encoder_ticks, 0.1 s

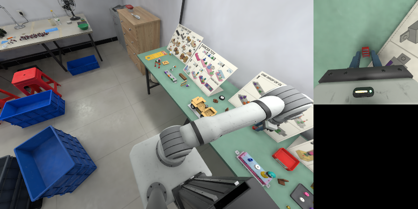R joints 100 63 67 0 50 -140, -62 -674 27, 0 -1 -100, 63 -77 1, 33. Torso joints 537. Base. Camera -12 119 757, 51 -24 -83, -42 -91 0
3189,2762,2807,2050,2618,459,33,537,0,0,2048

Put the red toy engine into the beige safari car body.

3189,2772,2806,2050,2608,459,33,537,0,0,2048
